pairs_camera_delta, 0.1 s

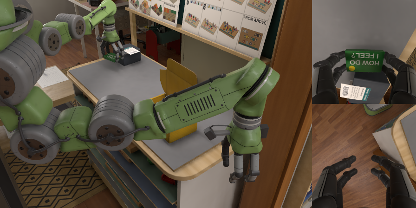R 201 163 698, 2 83 56, -8 -56 83, 35, tips 19 -26 147, 18 26 146, -18 25 146, -18 -26 146. L -235 -259 1519, 2 83 56, -77 -34 54, 84, tips 18 52 147, 18 -49 147, -18 -49 147, -18 51 146. Base. Camera 718, -2 -83 -56

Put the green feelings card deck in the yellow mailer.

R: position x=+0 y=+0 z=+0 rotation rx=+0.1 ry=+0.0 rz=+0.1 grip=+1 index index_x=+0 index_y=+0 index_z=+0 middle middle_x=+0 middle_y=+0 middle_z=+0 ring ring_x=+0 ring_y=+0 ring_z=+0 | L: position x=+0 y=+0 z=-2 grip=-15 thumb thumb_x=+0 thumb_y=-12 thumb_z=+0 index index_x=+0 index_y=+25 index_z=-2 middle middle_x=+0 middle_y=+25 middle_z=-2 ring ring_x=+0 ring_y=-28 ring_z=-2 | base forward=+0 left=+0 turn_left=+0.0
